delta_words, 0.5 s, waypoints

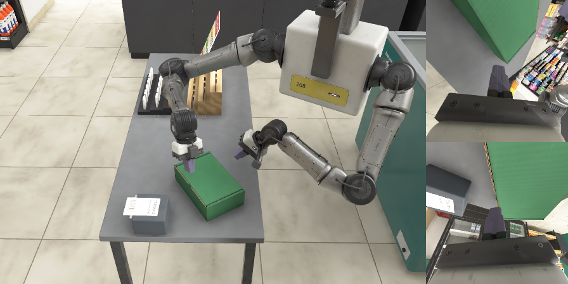R -80 965 998, 7 95 -31, 82 12 55, 0. L 97 972 1082, -65 74 18, -72 -68 16, 0. Base. Camera 1108, 0 65 76, 100 0 0

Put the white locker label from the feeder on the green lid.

R left 44 up 13 away 2 tipnear 16 ccw 7 tipleft 12 open 30 L left 14 up 6 near 7 ccw 20 tipright 3 open 1 B500500500
